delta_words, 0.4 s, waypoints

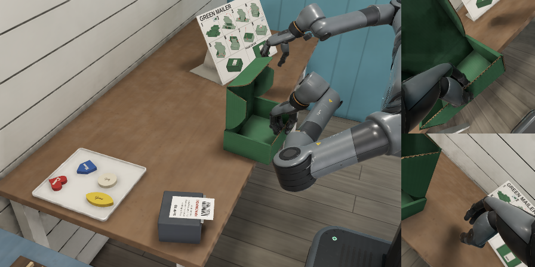R 284 746 1458, -6 100 1, -97 -6 23, 31, tips 17 23 123, 26 70 124, 6 71 125, -15 71 121. L 292 850 1154, 13 99 -9, 80 -16 -57, 0, tips 17 -40 123, 24 -54 123, 6 -53 124, -13 -50 121. Base. Camera 1682, 0 60 80, 100 -1 0

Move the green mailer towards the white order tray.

R right 0 open 1t499501500i500500500m500500500r500500500 L down 1 near 2 tipaway 0t506464479i498520490m500513493r501507497 B500500500
